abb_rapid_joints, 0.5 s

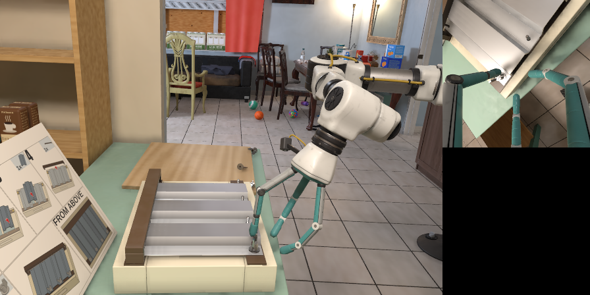R joints 99 5 -96 114 64 -83 -90, 536 206 83, 39 16 -91, -84 -33 -42, 59, tips 0 -40 200, 29 17 199, -29 17 199. Torso joints 260. Base. Camera 517 854 483, 18 -93 -32, -98 -21 4
MoveAbsJ [98.6,5.4,-95.8,113.7,64.1,-83.4,-90.5], vmax, fine, tool0;
g_MoveTo 59.0;
Set_thumb [0.0,-40.3,200.4];
Set_index [29.4,16.8,199.4];
Set_middle [-28.8,17.0,199.2];
Set_torso [260.3];
Set_base [0.0,0.0,0.0];

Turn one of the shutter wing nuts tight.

MoveAbsJ [98.5,1.2,-95.7,111.8,64.3,-84.3,-88.4], vmax, fine, tool0;
g_MoveTo 53.2;
Set_thumb [0.0,-31.5,199.0];
Set_index [29.2,16.3,199.5];
Set_middle [-28.6,16.6,199.3];
Set_base [-0.1,-0.2,0.0];
